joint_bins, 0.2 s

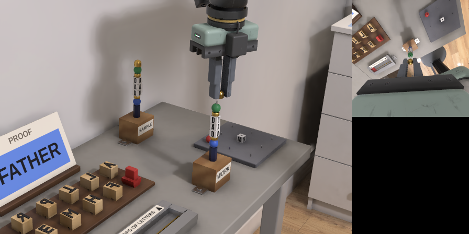R joints 33 28 71 106 -29 67 -106, 460 170 193, 0 0 -100, -43 -90 0, 14. Torso joints 447. Camera 11 1036 572, 48 -77 -41, -84 -55 5

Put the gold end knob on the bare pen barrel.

127 130 126 127 126 128 127 21 128
